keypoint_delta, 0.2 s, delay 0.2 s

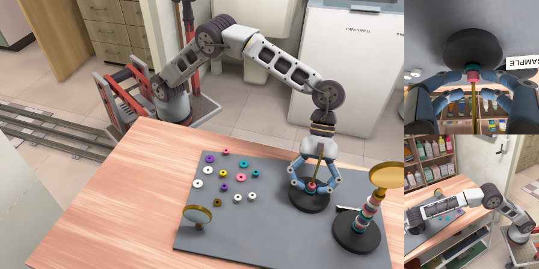R 235 694 453, -20 77 -60, 95 -1 -32, 31, tips 18 -23 131, 18 23 131, -18 23 131, -18 -23 130. Base. Camera 1607, -5 71 70, 100 7 0

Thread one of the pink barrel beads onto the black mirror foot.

R501500497507499500488499504t500505499i500493498m500493498r500507498 B500500500
